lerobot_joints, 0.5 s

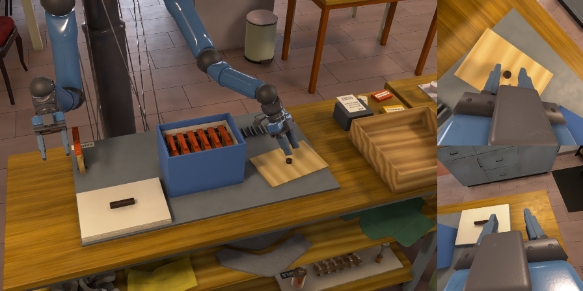R joints 31 8 129 16 -82 -13, 546 -430 241, 82 -19 -54, -22 -98 0, 58. L joints 7 40 59 -8 -66 14, 776 329 88, 53 19 -82, 34 -94 0, 40. Torso joints 645. Base. Camera 1709 -607 1200, -63 42 -65, 54 84 2
{"right_j1.pos": 31.3, "right_j2.pos": 8.1, "right_j3.pos": 128.8, "right_j4.pos": 15.5, "right_j5.pos": -81.5, "right_j6.pos": -12.9, "right_grip.pos": 61, "left_j1.pos": 6.9, "left_j2.pos": 40.1, "left_j3.pos": 59.4, "left_j4.pos": -8.1, "left_j5.pos": -65.9, "left_j6.pos": 14.0, "left_grip.pos": 42, "t1.pos": 645.4, "forward.pos": 0.0, "left.pos": 0.0, "turn_left.pos": 0.0}

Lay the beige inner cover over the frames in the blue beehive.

{"right_j1.pos": 31.3, "right_j2.pos": 8.0, "right_j3.pos": 128.7, "right_j4.pos": 15.5, "right_j5.pos": -81.4, "right_j6.pos": -12.9, "right_grip.pos": 61, "left_j1.pos": 7.0, "left_j2.pos": 39.8, "left_j3.pos": 56.2, "left_j4.pos": -8.3, "left_j5.pos": -62.4, "left_j6.pos": 14.5, "left_grip.pos": 42, "t1.pos": 645.5, "forward.pos": -0.2, "left.pos": -0.1, "turn_left.pos": 0.0}
